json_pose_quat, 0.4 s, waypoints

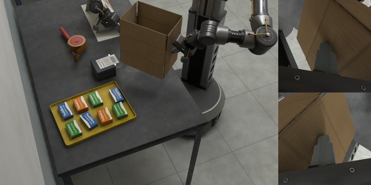R 468 -240 258, -21 60 -77, -11 -80 -59, 0. L 451 54 257, -17 -62 -77, 18 -79 59, 0. Base. Camera 1567 577 1397, -54 -35 -77, -53 85 -2
{"right": {"position": [0.468, -0.240, 0.258], "rotation": [0.317, -0.941, 0.020, 0.120], "gripper": 0.000}, "left": {"position": [0.451, 0.054, 0.257], "rotation": [0.322, 0.938, 0.061, -0.109], "gripper": 0.000}, "base": [0.000, 0.000, 0.000]}

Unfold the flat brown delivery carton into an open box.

{"right": {"position": [0.467, -0.237, 0.258], "rotation": [0.321, -0.939, 0.020, 0.121]}, "left": {"position": [0.451, 0.051, 0.258], "rotation": [0.327, 0.937, 0.060, -0.110]}, "base": [0.002, 0.000, 0.033]}
